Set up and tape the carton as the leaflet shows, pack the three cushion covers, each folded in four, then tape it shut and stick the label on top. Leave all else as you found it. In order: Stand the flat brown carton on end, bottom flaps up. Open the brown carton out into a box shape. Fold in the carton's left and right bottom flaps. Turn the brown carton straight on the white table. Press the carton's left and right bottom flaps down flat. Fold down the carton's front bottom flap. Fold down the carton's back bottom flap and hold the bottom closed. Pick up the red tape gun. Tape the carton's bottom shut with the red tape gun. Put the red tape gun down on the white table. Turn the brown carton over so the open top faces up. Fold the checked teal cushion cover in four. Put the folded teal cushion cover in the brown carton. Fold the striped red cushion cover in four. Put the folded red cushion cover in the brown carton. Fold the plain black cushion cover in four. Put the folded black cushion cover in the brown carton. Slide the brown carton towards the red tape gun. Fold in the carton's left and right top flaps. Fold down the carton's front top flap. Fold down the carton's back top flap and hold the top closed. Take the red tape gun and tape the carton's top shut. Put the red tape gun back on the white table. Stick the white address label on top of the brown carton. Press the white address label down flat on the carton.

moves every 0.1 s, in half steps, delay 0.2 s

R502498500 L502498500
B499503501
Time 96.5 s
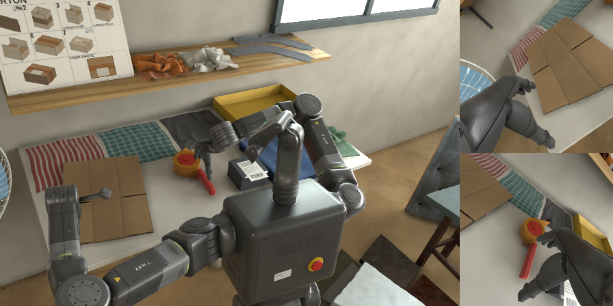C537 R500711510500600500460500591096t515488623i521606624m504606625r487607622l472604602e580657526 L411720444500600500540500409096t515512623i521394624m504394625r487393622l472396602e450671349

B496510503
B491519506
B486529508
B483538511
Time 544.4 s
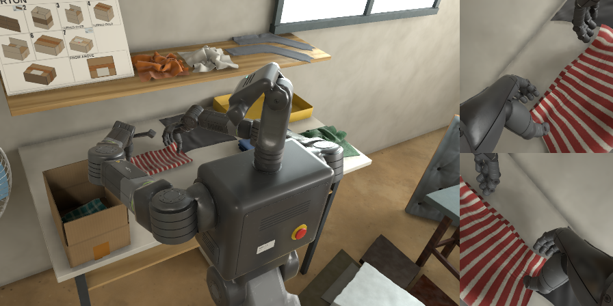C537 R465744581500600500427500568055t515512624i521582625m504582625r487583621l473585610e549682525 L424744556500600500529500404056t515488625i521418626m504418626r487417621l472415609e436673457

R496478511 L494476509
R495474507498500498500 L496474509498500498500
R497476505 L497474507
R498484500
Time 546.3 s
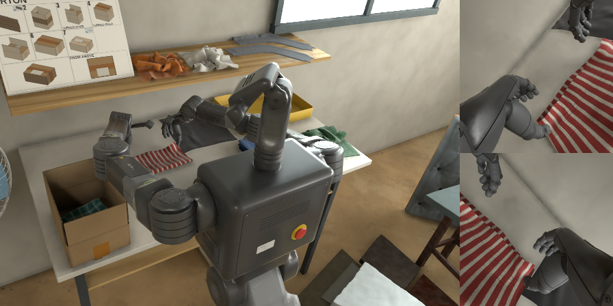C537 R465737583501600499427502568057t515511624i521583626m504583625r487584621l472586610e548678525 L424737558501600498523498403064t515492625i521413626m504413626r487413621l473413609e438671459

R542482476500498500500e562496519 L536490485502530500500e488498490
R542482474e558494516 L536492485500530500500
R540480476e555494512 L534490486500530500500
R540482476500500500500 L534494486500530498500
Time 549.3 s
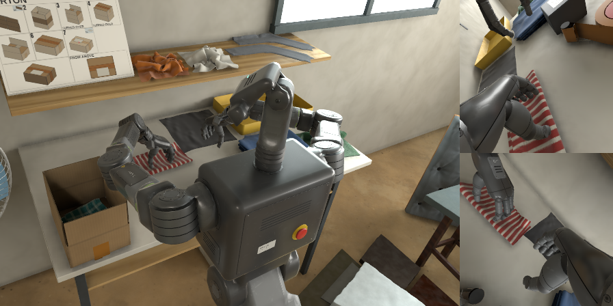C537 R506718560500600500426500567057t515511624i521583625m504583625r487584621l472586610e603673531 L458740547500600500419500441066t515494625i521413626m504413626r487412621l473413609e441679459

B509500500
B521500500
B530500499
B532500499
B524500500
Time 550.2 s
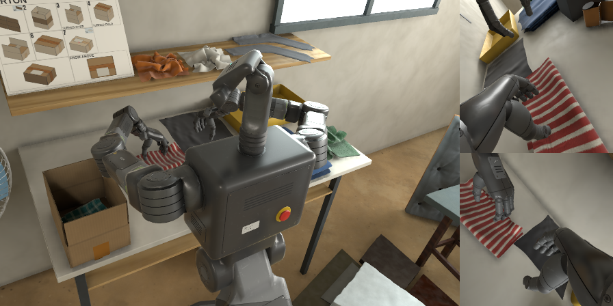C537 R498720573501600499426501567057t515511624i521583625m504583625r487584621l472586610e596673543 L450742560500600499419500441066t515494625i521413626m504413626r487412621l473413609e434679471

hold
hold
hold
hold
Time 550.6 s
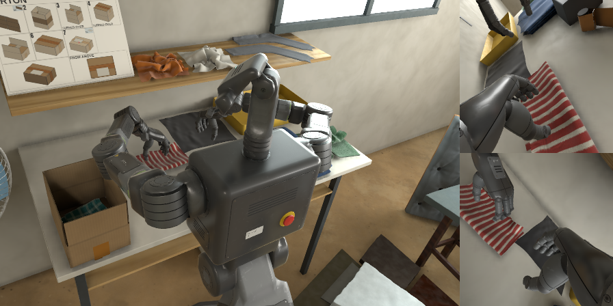C537 R500718571500600500426500567057t515511624i521583625m504583625r487584621l472586610e596673543 L451740558500600500419500441066t515494625i521413626m504413626r487412621l473413609e435679471

hold
hold
L499508496500502500500
L497520496
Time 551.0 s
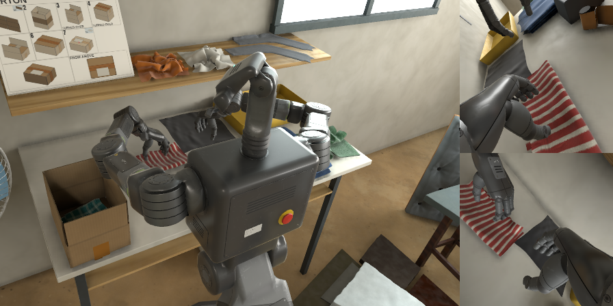C537 R499718571500600500426500567057t515511624i521583625m504583625r487584621l472586610e596673543 L451740558500600500419500441066t515494625i521413626m504413626r487412621l473413609e434679471

L497524496500502500500
L497522496500504500500
L499522494500504500500
L499520494500504500500
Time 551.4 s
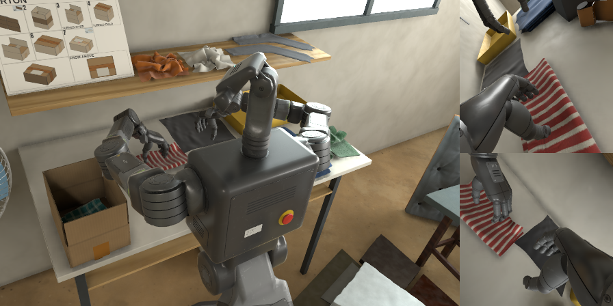C537 R499718571500600500426500567057t515511624i521583625m504583625r487584621l472586610e596673543 L451744558500600500418500443066t515494625i521413626m504413626r487412621l473413609e437681472

L497512496
hold
hold
Lt500498500i500501500m500503500r500503500l499503500
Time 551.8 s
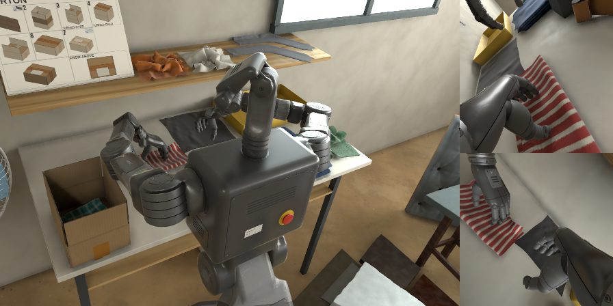C537 R499718571500600500426500567057t515511624i521583625m504583625r487584621l472586610e596673543 L451747558500600500417500445066t515494625i521413626m504413625r487412621l473413609e440682473

Lt500496500i500503500m500505500r500505500l499505500
Li500504500r500505500l500505500
Lt500496500i500504500m500505500r500505500l500505500
Lt500496500i500504500m500505500r500505500l500505500
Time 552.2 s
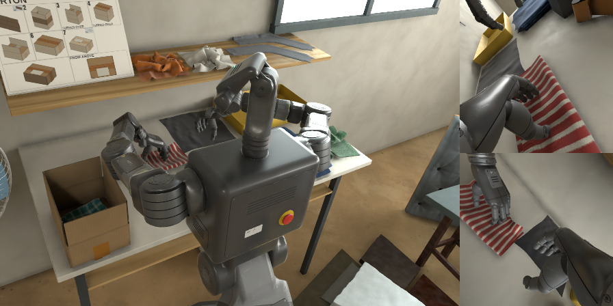C537 R499718571500600500426500567057t515511624i521583625m504583625r487584621l472586610e596673543 L451747558501600500417501445062t515492625i521415626m504416625r487417621l472418609e440682474

Lt500495500i500504500m500505500r500505500l500505500
Li500505500m500505500r500505500l500505500
Lt500495500i500505500m500505500r500505500l500505500
Lt500495500i500505500m500505500r500505500l500505500
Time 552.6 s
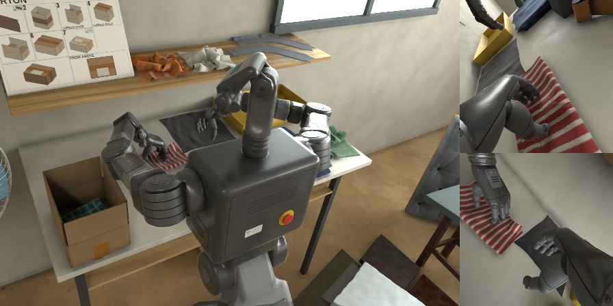C537 R499718571500600500426500567057t515511624i521583625m504583625r487584621l472586610e596673543 L451747558500600500417501445056t515490625i521418626m504419625r487422621l472424609e440682474

Lt500495500i500505500m500505500r500505500l500505500
Lt500495500i500505500m500505500r500505500l500505500
Lt500495500i500506500m500505500r500505500l500505500
Lt500494500i500506500m500505500r500505500l500505500
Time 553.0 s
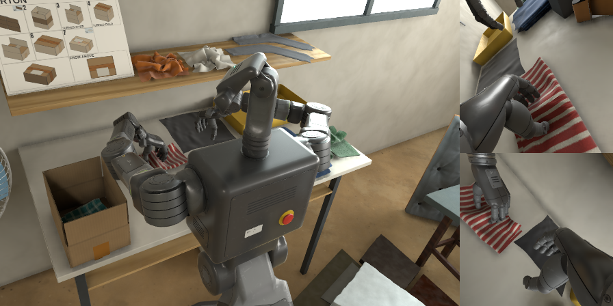C537 R499718571500600500426500567057t515511624i521583625m504583625r487584621l472586610e596673543 L451747558500600500417500445048t515486625i521422626m504425625r487429621l472430609e440682474

Lt500494500i500506500m500505500r500505500l500505500
Lt500494500i500506500m500505500r500505500l500505500
Lt500493500i500507500m500505500r500505500l500505500
Lt500493500i500507500m500505500r500505500l500505500
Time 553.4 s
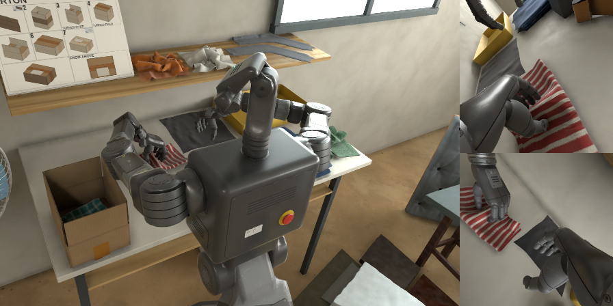C537 R499718571500600500426500567057t515511624i521583625m504583625r487584621l472586610e596673543 L451747558500600500417500445038t515482625i521427626m504431625r487435622l472437609e440682474

Lt500493500i500507500m500505500r500505500l500505500
Lt500492499i500508499m500505500r500505500l501505500
Lt500492499i500508499m500505500r500505500l501505500
Lt500493500i500507500m500505500r500505500l500505500
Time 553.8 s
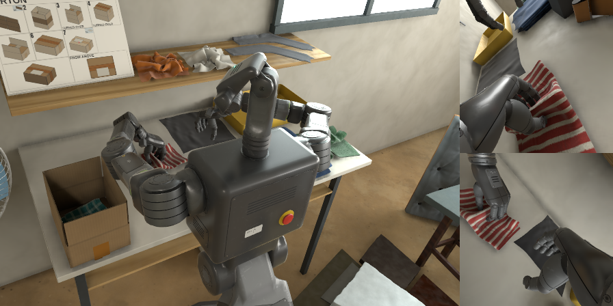C537 R499718571500600500426500567057t515511624i521583625m504583625r487584621l472586610e596673543 L451747558500600500417500445023t515474625i521435626m504438625r487442622l472444609e440681474

Lt500495500i500506500m500505500r500505500l500505500
Lt500494500i500506500m500505500r500506500l500504500
Lt500493500i500507500m500505500r500506500
Lt500493500i500507500m500505500
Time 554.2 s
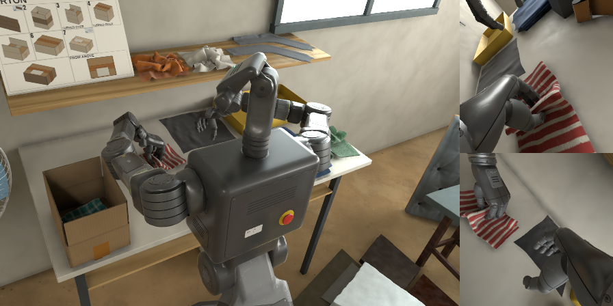C537 R499718571500600500426500567057t515511624i521583625m504583625r487584621l472586610e596673543 L451747558500600500417500445011t515468625i521442626m504443625r487448622l472450609e440681474

Lt500492499i500509498m500506499
Lt500496498i500504498m500506499
Lt501491498i499507498m500502499
Lt501483495i498510497m501503498
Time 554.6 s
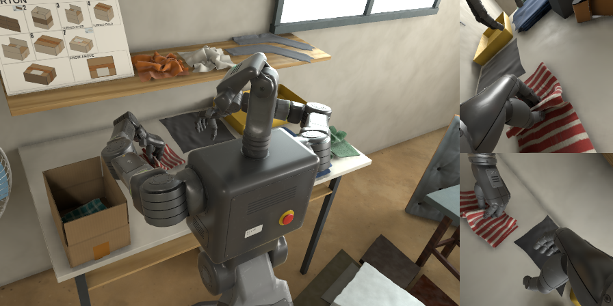C537 R499718571500600500426500567057t515511624i521583625m504583625r487584621l472586610e596673543 L451747558500600500417500445004t515466626i522446627m504448626r487452622l472451609e440681474

Lt502476492i498514495m501505497
Lt503473490i498515494
hold
hold
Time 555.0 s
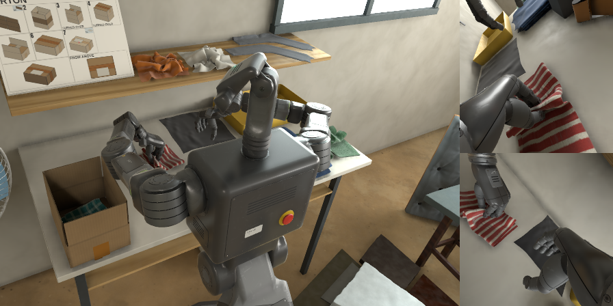C537 R499718571500600500426500567057t515511624i521583625m504583625r487584621l472586610e596673543 L451747558500600500417500445003t515466625i521448626m504448626r487453622l472451609e440681474

hold
Li501513495
hold
hold
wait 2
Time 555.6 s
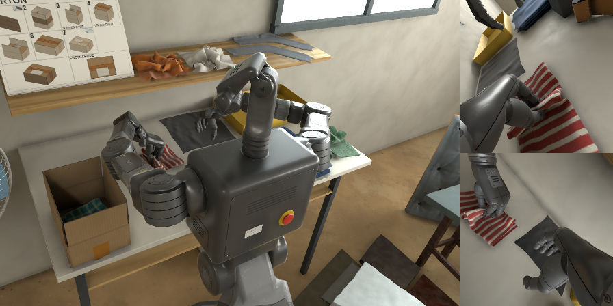C537 R499718571500600500426500567057t515511624i521583625m504583625r487584621l472586610e596673543 L451747558500600500417500445001t515464625i522449626m504448626r487453622l472451609e440681474

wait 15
L501500494
L501492494
L501480492
L503468491502498500500
L504462489
